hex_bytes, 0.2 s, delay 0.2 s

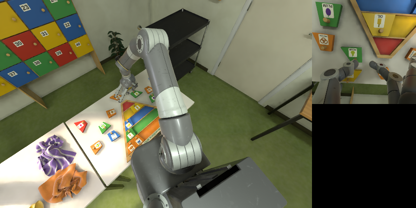R -207 852 655, -1 100 2, -71 0 -70, 30, tips 0 -28 176, 30 124 157, 0 25 178, -30 123 158. Base. Camera 945, 0 85 53, 100 0 0

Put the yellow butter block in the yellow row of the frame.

6016F481D7F17DE7ECCD2800800800800800800800800800800800800800800800
